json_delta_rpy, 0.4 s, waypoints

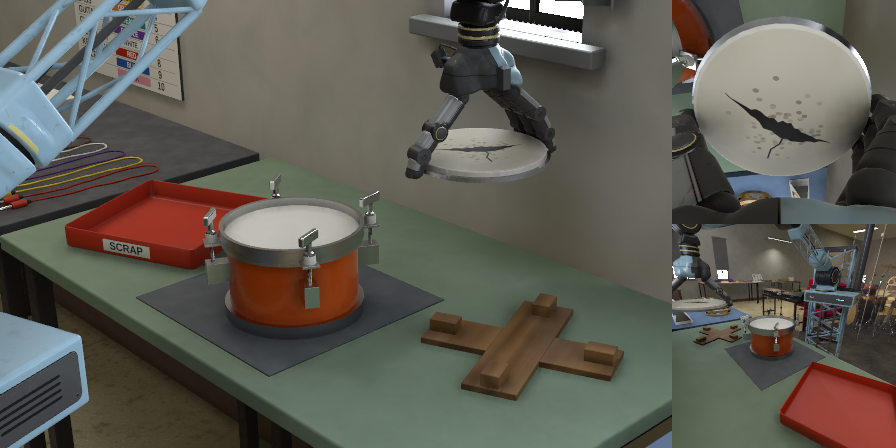R 911 -228 1013, 3 -1 -100, 88 -47 3, 152, tips 0 -116 159, 30 108 166, 0 113 164, -30 109 166. Camera -557 -876 1555, 79 49 -37, 51 -86 -3

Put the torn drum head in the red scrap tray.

{"arm": {"position": {"x": -8.4, "y": 105.4, "z": 4.3}, "rotation": {"roll": 0.1, "pitch": 0.5, "yaw": 0.8}, "thumb": {"thumb_x": 0.0, "thumb_y": 14.3, "thumb_z": 9.1}, "index": {"index_x": 0.0, "index_y": -6.7, "index_z": 3.7}, "middle": {"middle_x": 0.0, "middle_y": -7.6, "middle_z": 4.7}, "ring": {"ring_x": 0.0, "ring_y": -9.9, "ring_z": 5.4}}}
